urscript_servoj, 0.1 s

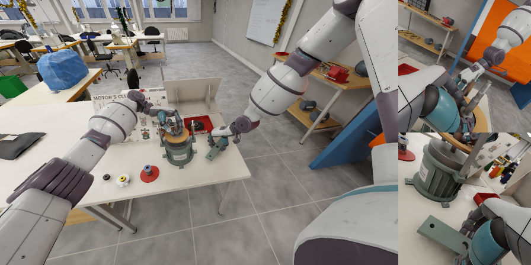R joints -24 139 -4 115 131 18 -17, 623 -381 33, 1 0 -100, 90 44 1, 39, tips 21 28 154, 34 88 155, 9 88 155. L joints 94 3 -62 47 118 -95 -21, 706 -173 179, -83 -7 -55, -11 99 4, 10, tips 22 -36 153, 23 -78 155, 9 -56 78. Torso joints 432. Camera 212 -39 631, 65 -35 -68, -47 -88 0
servoj([-0.4240, 2.4205, -0.0720, 2.0047, 2.2845, 0.3085, -0.2931]) # right
rq_move(172) # right
set_thumb([0.021, 0.028, 0.154]) # right
set_index([0.034, 0.088, 0.155]) # right
set_middle([0.009, 0.088, 0.155]) # right
servoj([1.6459, 0.0515, -1.0880, 0.8153, 2.0554, -1.6606, -0.3663]) # left
rq_move(233) # left
set_thumb([0.022, -0.036, 0.153]) # left
set_index([0.023, -0.078, 0.155]) # left
set_middle([0.009, -0.056, 0.078]) # left
set_torso([0.432])

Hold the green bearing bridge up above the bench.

servoj([-0.4305, 2.4215, -0.0716, 2.0034, 2.2859, 0.3135, -0.2944]) # right
rq_move(204) # right
set_thumb([0.023, 0.038, 0.151]) # right
set_index([0.033, 0.082, 0.153]) # right
set_middle([0.009, 0.082, 0.152]) # right
servoj([1.6272, 0.0441, -1.0931, 0.7905, 2.0413, -1.6563, -0.3988]) # left
rq_move(255) # left
set_thumb([0.026, -0.058, 0.147]) # left
set_index([0.027, -0.057, 0.147]) # left
set_torso([0.433])
